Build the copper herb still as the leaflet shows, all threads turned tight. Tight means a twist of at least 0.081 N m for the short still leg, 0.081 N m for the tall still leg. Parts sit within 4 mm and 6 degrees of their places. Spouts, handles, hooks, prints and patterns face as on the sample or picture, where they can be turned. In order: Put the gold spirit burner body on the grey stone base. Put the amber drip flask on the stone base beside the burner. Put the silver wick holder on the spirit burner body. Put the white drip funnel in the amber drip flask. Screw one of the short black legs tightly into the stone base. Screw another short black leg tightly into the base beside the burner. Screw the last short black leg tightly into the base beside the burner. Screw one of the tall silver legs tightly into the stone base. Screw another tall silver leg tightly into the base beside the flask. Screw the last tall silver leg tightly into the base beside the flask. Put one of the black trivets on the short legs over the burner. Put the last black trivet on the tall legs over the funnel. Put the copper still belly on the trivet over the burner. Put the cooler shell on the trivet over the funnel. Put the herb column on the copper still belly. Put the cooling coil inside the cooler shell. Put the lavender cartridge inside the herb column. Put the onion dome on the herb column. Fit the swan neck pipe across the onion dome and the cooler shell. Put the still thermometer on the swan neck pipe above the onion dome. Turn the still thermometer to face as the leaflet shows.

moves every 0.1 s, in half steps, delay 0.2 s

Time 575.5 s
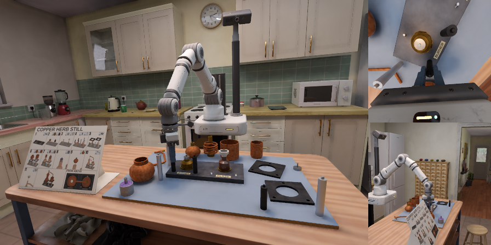C511 R483580438500600501522501402018e513462502

R499500502500618500500
R499500502500618500500
R500500503500620500500
R502500501500618500500
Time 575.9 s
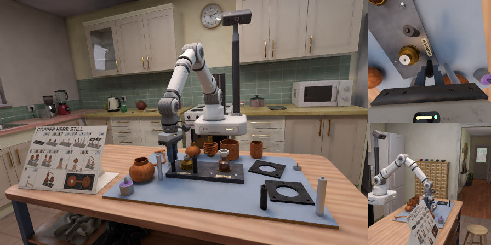C511 R483580437500600500436500423018e513462502

R502500501500618500500
R502500501500610500500
R500498500500574500500
hold
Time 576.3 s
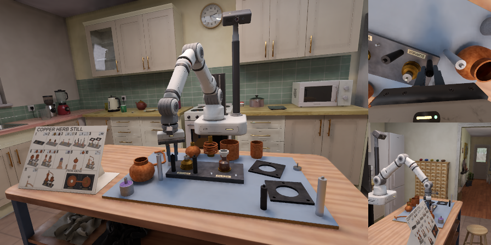C511 R483580438500600500400500495018e513462502

hold
hold
R500498500500502500500
R500498500500502500518
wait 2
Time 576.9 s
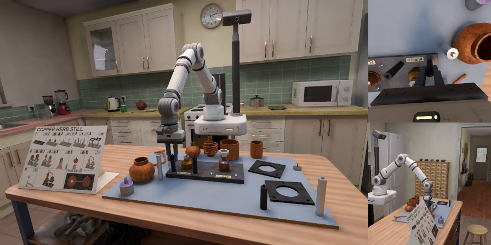C511 R483580438500600500403500526018e513462502

hold
hold
hold
hold
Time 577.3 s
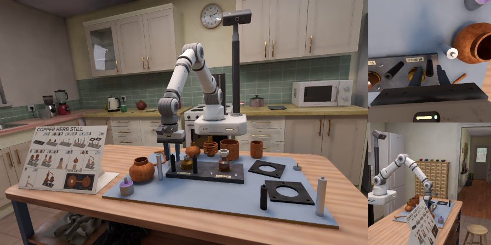C511 R483579438500600500404500527036e513462502

hold
R500498500
R502480501
R502456501
R503430500500498500500
R507418493500490500500
R530432472497464500500
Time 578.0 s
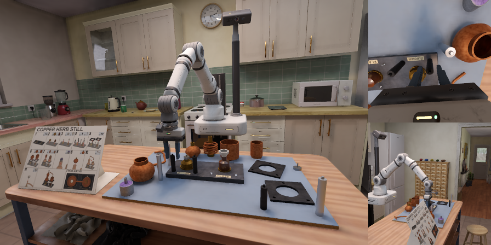C511 R483575438500600500404500527036e514460504

R556456452495434504500
R579482433495410507500
R590498424494396508500
R594506419493390510500
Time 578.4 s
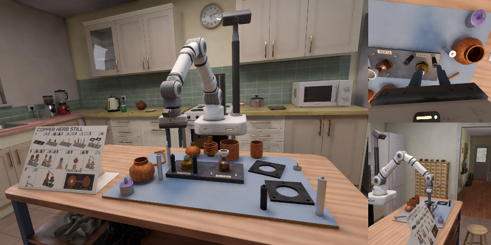C511 R487563434499600499401500511036e519455506

R594506419495388511500
R595504420496388512500
R595506420497388515500
R595506420496388517500
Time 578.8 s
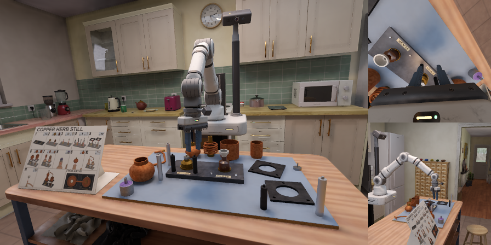C511 R507562417495600493426492433036e529458499

R595506420497388518500
R594504419499390519500
R594504419499390522500
R594504419500390524500
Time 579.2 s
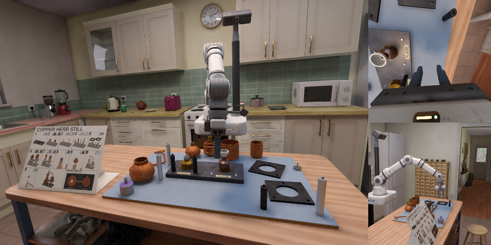C511 R527563400492599486497486401036e539466492

R594508422502394526500
R579518433502410521500
R560530449502430518500
R534536470500458510500
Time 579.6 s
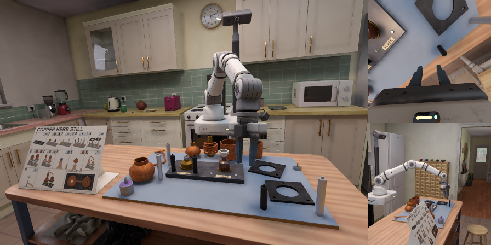C511 R546565383489597480569493428036e550479483

R515536489499480504500
R502522497
hold
hold
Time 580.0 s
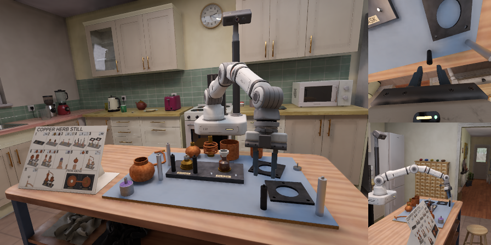C511 R555571376488597478590501456036e555490479

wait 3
R502500501
R502502501
hold
hold
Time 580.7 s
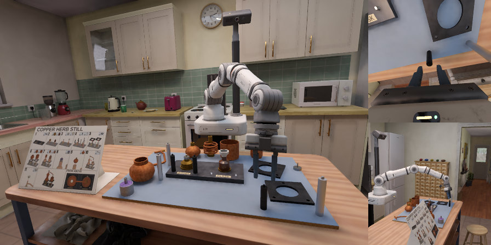C511 R555573376488597477590501456036e555491479

hold
R498520499
R496540495
R495556494
R496552495
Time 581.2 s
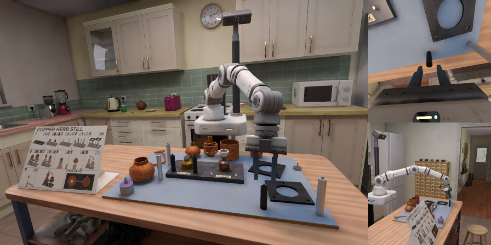C511 R555575376488597477590501456036e555491478

R497538498
R498520499
R498508499
R500502500
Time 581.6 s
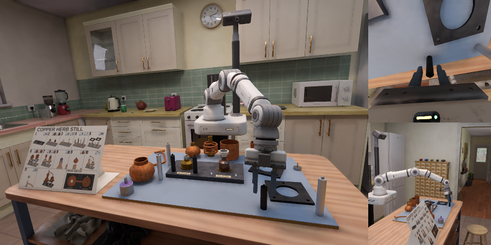C511 R554585375488597477590501456036e554498476

hold
hold
R500500500500500500477
hold
hold
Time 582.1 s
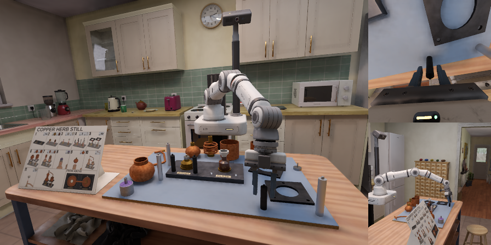C511 R554585375488597477590501456036e554499476

hold
hold
hold
hold
R500498500500500500490
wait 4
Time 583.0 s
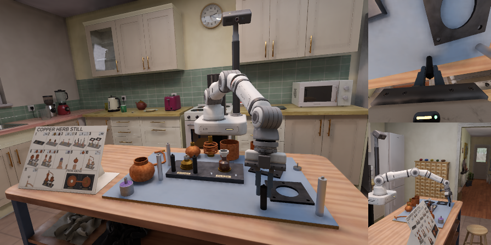C511 R554585375488597477590501456018e554499476

R499478504500498500500
R496456509502492501500
R482442529508472503500
R465450556515446506500
R446464584520418509500
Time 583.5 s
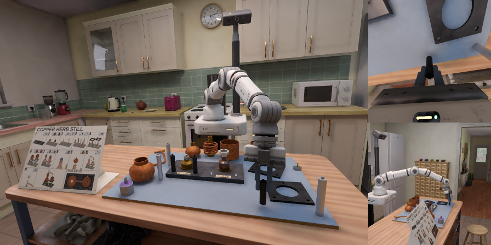C511 R554580376489597477592501460018e554496477

R436476604523398509500
R429484614523388506500
R429488614523384502500
R429488614522384501500
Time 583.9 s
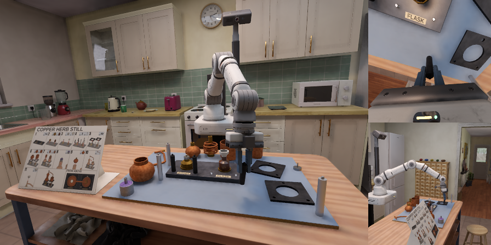C511 R543573394494599486598509520018e548477484

R429488614520384497500
R429486614516384492500
R428486613515384489500
R428486613512384486500
